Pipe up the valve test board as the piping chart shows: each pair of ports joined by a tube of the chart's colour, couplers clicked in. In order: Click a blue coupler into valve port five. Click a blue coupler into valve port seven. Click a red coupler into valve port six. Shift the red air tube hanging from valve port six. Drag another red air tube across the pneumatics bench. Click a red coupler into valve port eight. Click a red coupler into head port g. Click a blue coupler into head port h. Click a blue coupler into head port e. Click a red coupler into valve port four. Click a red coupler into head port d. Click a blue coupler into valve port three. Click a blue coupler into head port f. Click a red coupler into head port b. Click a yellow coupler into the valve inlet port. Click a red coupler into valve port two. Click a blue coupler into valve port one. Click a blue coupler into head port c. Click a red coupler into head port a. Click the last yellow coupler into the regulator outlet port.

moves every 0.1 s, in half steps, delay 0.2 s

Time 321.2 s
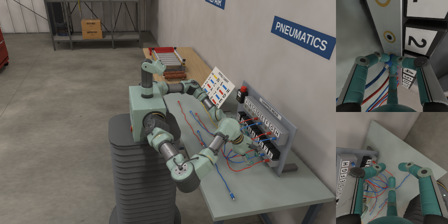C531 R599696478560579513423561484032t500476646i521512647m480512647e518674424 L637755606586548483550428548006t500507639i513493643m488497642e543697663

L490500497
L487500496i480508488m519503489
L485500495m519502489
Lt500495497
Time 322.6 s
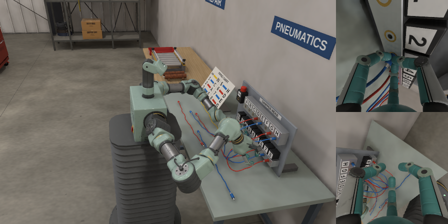C531 R599696478560579513423561484032t500476646i521512647m480512647e517674424 L636755606586548483550427548008t500508640i514497643m487500642e542697664

L492498500
L487494502
L478488504
L463478512t500504502i501498501m497496501
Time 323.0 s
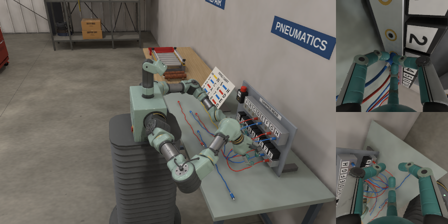C531 R599696478560579513423561484032t500476646i521512647m480512647e517674424 L635755606586548483550427548012t500510640i516495643m485498642e542697664

L449468522500498500500t500508505i502496503m496493503
L442464545498486506500t500510505i503495503m496493503
L441464570497472510500t500508504i503496502m497494503
L443476591495460515500t500505502
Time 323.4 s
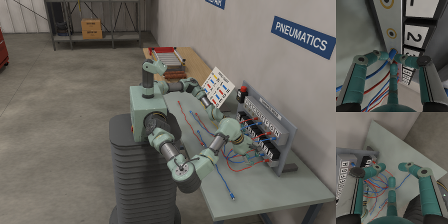C531 R599696478560579513423561484032t500476646i521512647m480512647e517674424 L629751609586548485549428548022t500518644i518491645m482492645e539694669

L444492604497454516500t500503501
L443504612499452518500i501499501e470482537
L439514618501450519500e471486533
L433518620501450519500m499499500e469486534
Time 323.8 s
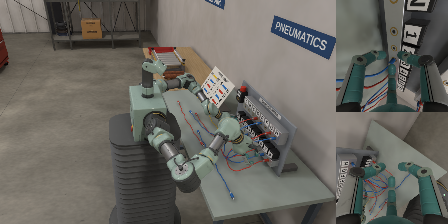C531 R599696478560579513423561484032t500476646i521512647m480512647e517674424 L621749624583555503543433560030t500523646i520489646m480489646e533691676

L426522620503450518500
L421522618505450518500
L416522619507452519500
L409518615509452519500
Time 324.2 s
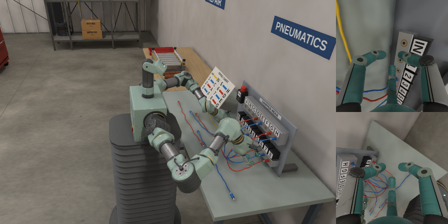C531 R599696478560579513423561484032t500476646i521512647m480512647e517674424 L610753643574563525532436570031t500523646i521489647m479488646e528689682

L403516613509454519500
L397510607511454520500e467486528
L394506604513454521500
L389502598515456521500
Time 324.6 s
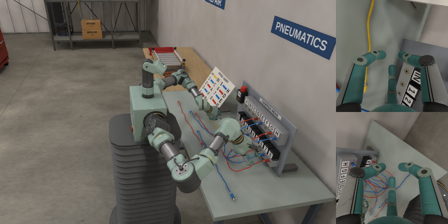C531 R599696478560579513423561484032t500476646i521512647m480512647e517674424 L595756662558568544520435574031t500523646i521489647m479488646e521688688

L386500593515458521500
L381496589516460522500
L378492586518462522500
L375490581520464523500
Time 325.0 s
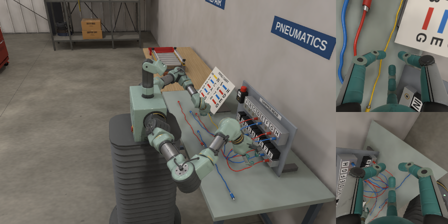C531 R599696478560579513423561484032t500476646i521512647m480512647e517674424 L577757677538570561511432572031t500523646i521489647m479488646e515686692

L376492578520466525500
L394508566518472522500
L417526554515478519500
L449540539511486514500e491536503
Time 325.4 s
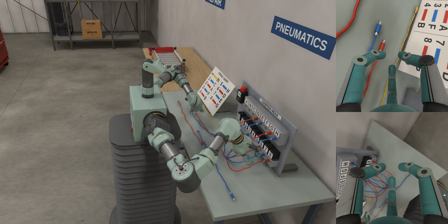C531 R599696478560579513423561484032t500476646i521512647m480512647e517674424 L556756691516566574507425566031t500523646i521489647m479488646e509683696

L473542527
L489530516
hold
hold
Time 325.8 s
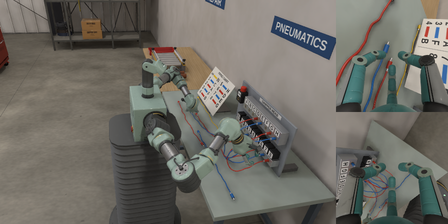C531 R599696478560579513423561484032t500476646i521512647m480512647e517674424 L551762695509564577507423563031t500523646i521489647m479488646e507688697

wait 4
L500498500
hold
hold
L498498499
hold
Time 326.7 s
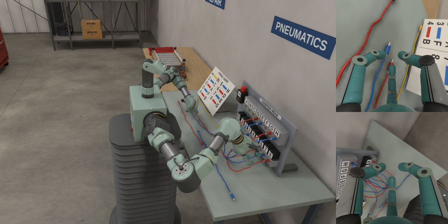C531 R599696478560579513423561484032t500476646i521512647m480512647e517674424 L551763696509564577507423563031t500523646i521489647m479488646e507689697

hold
L498508514
L500518529500498500500
L501530546
L501536551
L502536542
L500536527t500498500i498501499m502501500
